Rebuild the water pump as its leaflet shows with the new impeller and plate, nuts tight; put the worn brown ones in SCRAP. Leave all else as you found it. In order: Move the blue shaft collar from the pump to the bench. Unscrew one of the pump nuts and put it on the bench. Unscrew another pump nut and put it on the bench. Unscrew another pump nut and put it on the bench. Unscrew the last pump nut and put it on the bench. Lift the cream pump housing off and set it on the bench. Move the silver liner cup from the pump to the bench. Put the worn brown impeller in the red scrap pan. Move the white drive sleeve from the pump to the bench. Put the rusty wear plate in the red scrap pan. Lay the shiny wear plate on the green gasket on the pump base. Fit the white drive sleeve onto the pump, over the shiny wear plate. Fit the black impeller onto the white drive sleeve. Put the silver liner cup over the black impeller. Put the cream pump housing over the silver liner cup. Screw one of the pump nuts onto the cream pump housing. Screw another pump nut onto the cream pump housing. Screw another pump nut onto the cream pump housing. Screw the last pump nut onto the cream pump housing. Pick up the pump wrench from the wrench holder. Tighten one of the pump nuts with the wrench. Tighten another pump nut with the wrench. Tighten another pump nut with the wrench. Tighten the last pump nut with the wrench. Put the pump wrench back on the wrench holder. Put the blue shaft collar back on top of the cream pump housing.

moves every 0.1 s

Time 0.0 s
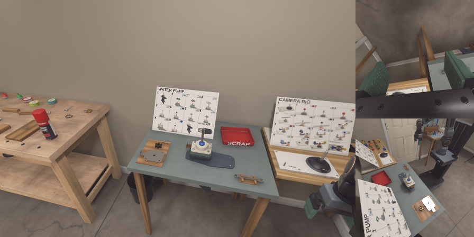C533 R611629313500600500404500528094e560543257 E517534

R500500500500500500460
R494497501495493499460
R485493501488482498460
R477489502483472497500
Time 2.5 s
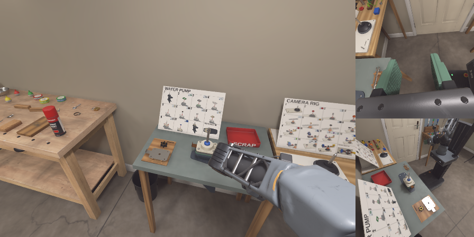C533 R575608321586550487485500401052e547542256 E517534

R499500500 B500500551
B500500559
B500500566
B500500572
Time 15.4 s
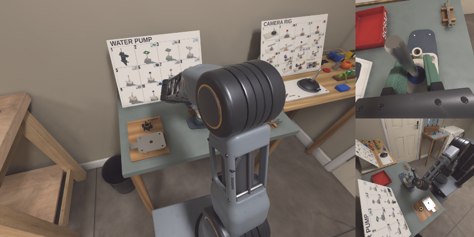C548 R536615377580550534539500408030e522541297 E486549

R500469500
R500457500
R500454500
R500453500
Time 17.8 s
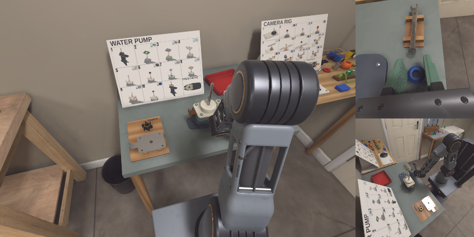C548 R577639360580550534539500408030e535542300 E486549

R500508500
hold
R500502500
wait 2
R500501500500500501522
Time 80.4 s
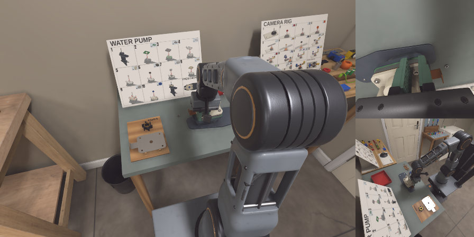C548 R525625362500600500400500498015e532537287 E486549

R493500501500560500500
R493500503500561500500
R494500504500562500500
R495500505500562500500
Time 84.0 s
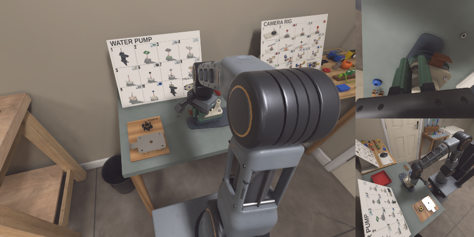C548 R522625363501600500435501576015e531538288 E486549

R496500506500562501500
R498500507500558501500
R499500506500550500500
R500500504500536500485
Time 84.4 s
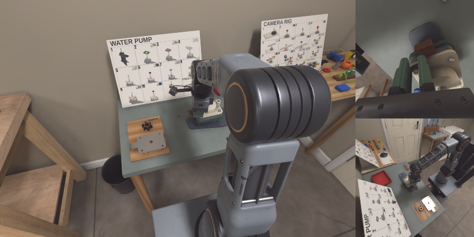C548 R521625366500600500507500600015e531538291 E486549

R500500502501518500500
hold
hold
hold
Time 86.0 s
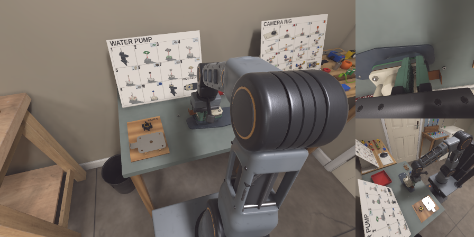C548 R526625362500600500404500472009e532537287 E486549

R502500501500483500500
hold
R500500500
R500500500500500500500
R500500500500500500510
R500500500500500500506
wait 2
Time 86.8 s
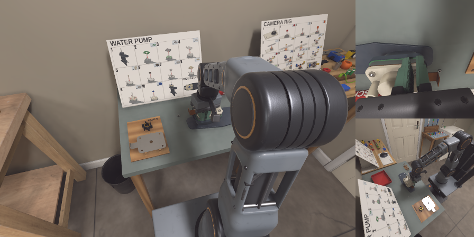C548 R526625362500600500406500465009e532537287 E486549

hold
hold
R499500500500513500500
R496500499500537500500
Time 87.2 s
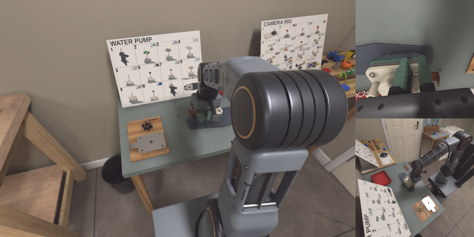C548 R526625362500600500404500471015e532537287 E486549

R493500500500554500500
R492499501500560500500
R493500503499561500500
R494500504499562500500
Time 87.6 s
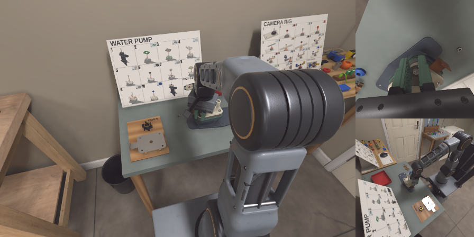C548 R523624363500600500414500550015e532538288 E486549

R495500505500562500500
R496500506501562500500
R497500507501558500500
R499500506500550500500
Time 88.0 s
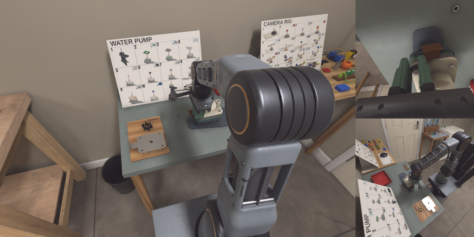C548 R521625365500600500484500599015e531538290 E486549

R500500504500536501485
R500500502500517501500
R500500501
R500500500500500500500
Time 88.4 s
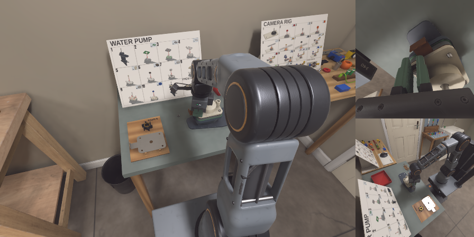C548 R521625366500600500516500599009e531539291 E486549

hold
hold
R500500498500486499500
R501500495500463499500
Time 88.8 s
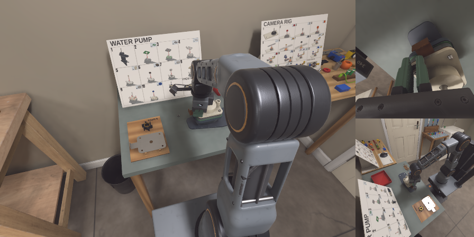C548 R521625366500600500502500600009e531538291 E486549

R502500493500446500500
R503500493500440500500
R504500494500439500500
R506500495500438500500
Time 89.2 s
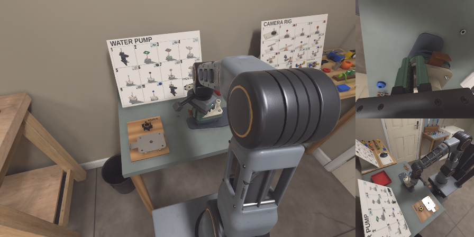C548 R522625363500600500425500566009e531538288 E486549

R507499496500438500500
R507499498500439499500
R507499499500443499500
R506500501500450499500
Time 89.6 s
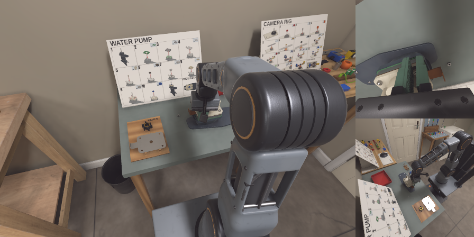C548 R525625362500600500401500487009e532537287 E486549

R505500501500464500510
R502500501500482500506
hold
R500500500
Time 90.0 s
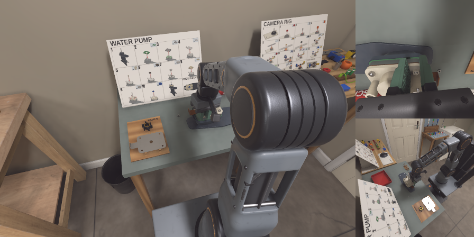C548 R526624362500600500407500464016e532537287 E486549

R499500500500514500500
R496500499500538500500
R493500499500555500500
R492500501500560500500
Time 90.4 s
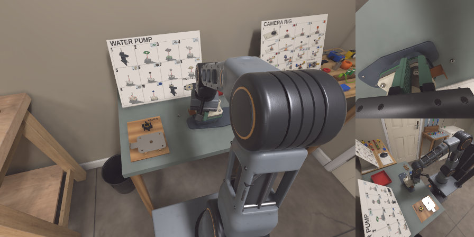C548 R524624362500600500402500520015e532537287 E486549

R493500503500561500500
R494500504500562500500
R495500505500562500500
R496500506500562500500
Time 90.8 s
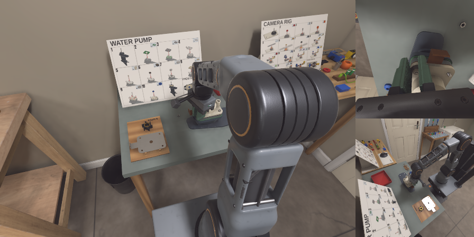C548 R522624364500600500454500589015e531538289 E486549

R498500507500558500500
R499500506500551501500
R500500505500536501485
R500499502500517500500
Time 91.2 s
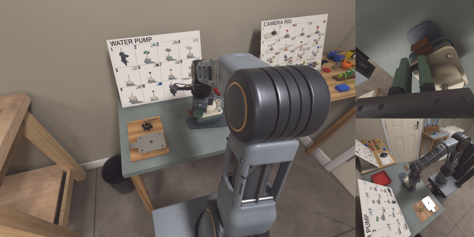C548 R521624366500600500515500599015e531539291 E486549

hold
hold
hold
R500500500
R500500498500487500500
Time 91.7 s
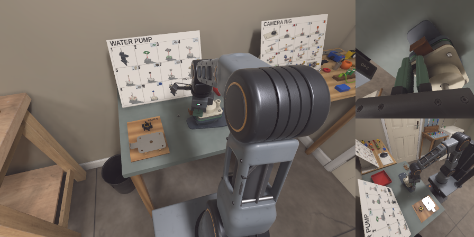C548 R521624366500600500516500599009e531539291 E486549

R500500495500463500500
R501500493500446500500
R503500493500440500500
R504500494500439500500
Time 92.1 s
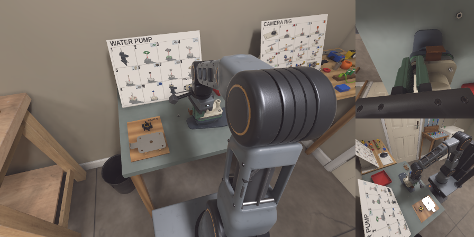C548 R522624364500600500451500587009e531538289 E486549

R506500495500438500500
R507500496500438500500
R507500498500439499500
R507500499500443499500
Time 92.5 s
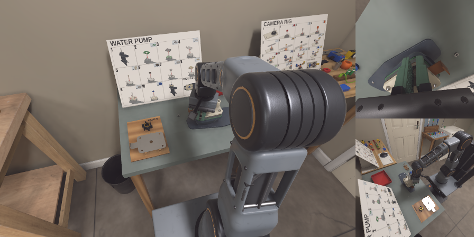C548 R524624362500600500401500516009e532537287 E486549

R506500500500450500500
R505500501500464500510
R502500500500482500506
R501500500
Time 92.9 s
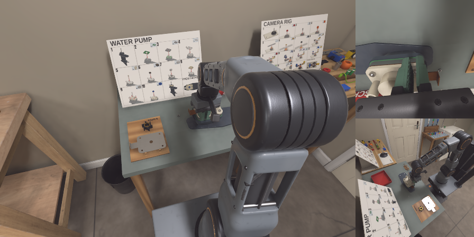C548 R526624362500600500407500464009e532537287 E486549

hold
hold
hold
R498500500500514500500
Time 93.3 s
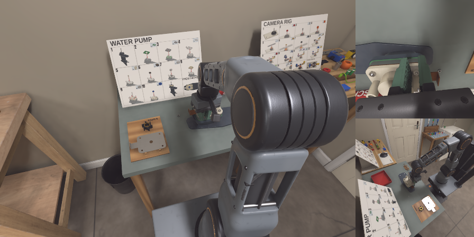C548 R526624362500600500406500466015e532537287 E486549

R495500499500537500500
R493500500500554500500
R493500501500560500500
R493500503500562500500
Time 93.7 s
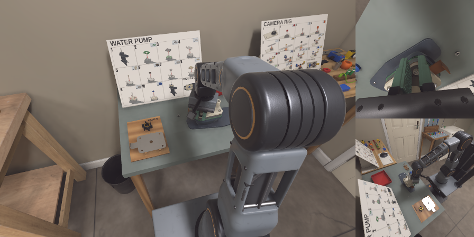C548 R523624362500600500409500541015e532537287 E486549

R494500504500562500500
R495500505500561500500
R496500506500561500500
R497500507500558501500
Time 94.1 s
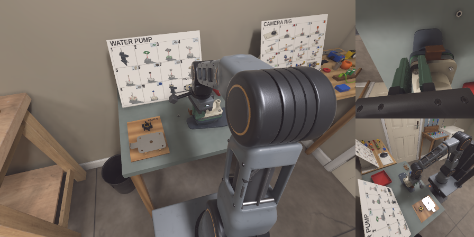C548 R521624365501600500474500596015e531538289 E486549

R499500506500551501500
R500500504500536500485
R500500502500517500500
R500500501
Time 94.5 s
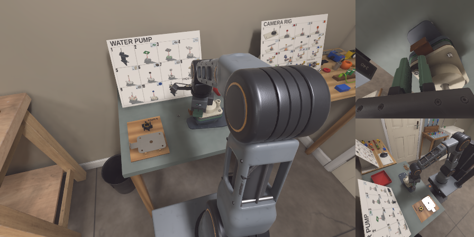C548 R521624366500600500516500599013e531538291 E486549

hold
R500500500500500500500
hold
R500500498500487500500
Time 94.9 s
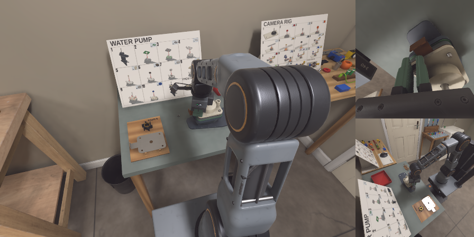C548 R521624366500600500514500599009e531538291 E486549

R500500495500463500500
R501500493500445500500
R503500493500440500500
R504499494500439500500
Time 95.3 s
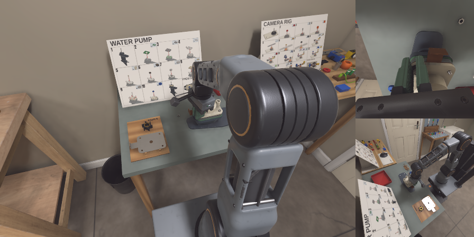C548 R522624364500600500442500581009e531538289 E486549

R506499495500439499500
R507499496500438499500
R508499498500438500500
R507499499500443500500
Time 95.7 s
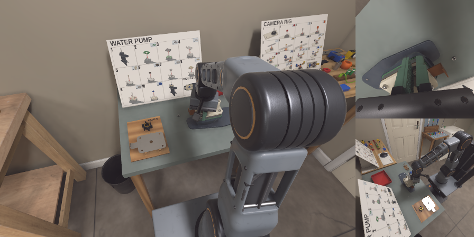C548 R525624362499600500400499506009e532537287 E486549

R506499501500450499500
R505499501501464499500
R502499501501482500500
hold
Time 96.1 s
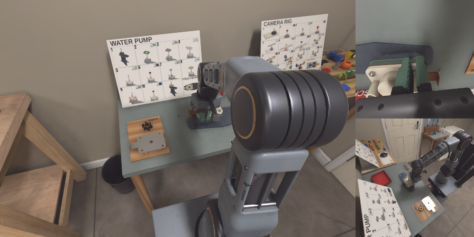C548 R526624362500600500407500464009e532537287 E486549

R500499500500500500500
hold
R500499500500500500510
R500499500500500500506
hold
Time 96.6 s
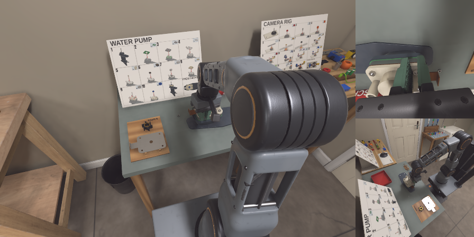C548 R526624362500600500407500464017e532537287 E486549

R500500500
R499501500500514500500
R496501499500537500500
R493500499500554500500
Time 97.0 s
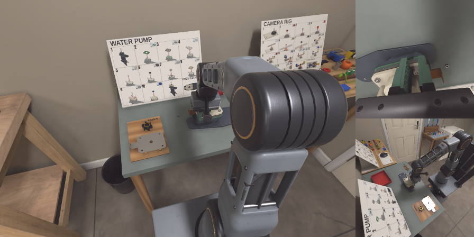C548 R525624362500600500400500498015e532537287 E486549

R492499501500560500500
R493500503500562500500
R494500504500562500500
R495500505500561501500
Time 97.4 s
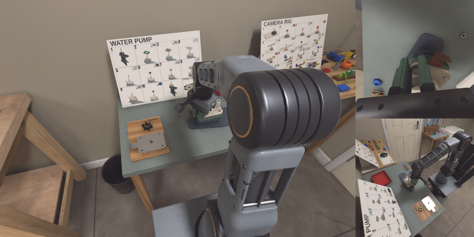C548 R522624363501600500435500576015e532538288 E486549

R496500506500561501500
R498500507500558500500
R499500506500551500500
R500500504500536500485
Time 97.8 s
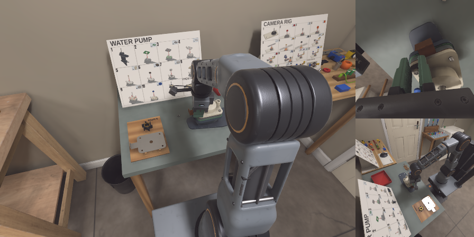C548 R521624366500600500507500600015e531538290 E486549

R500500502500518500500
R500500501
hold
hold
hold
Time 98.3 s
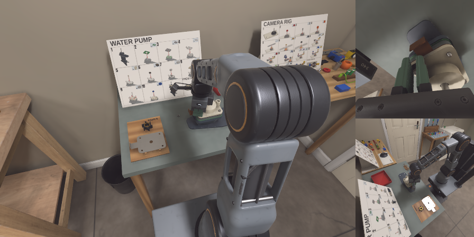C548 R521624366500600500516500599009e531539291 E486549

R500500498500486500500
R500500495500463500500
R501500493500446500500
R503500493500440500500
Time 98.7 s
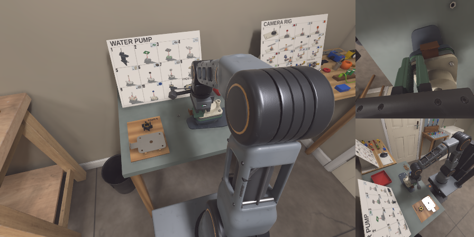C548 R521624365500600500471500596009e531538289 E486549

R504500494500439500500
R505500495500439500500
R506500496500438500500
R507500497500438499500
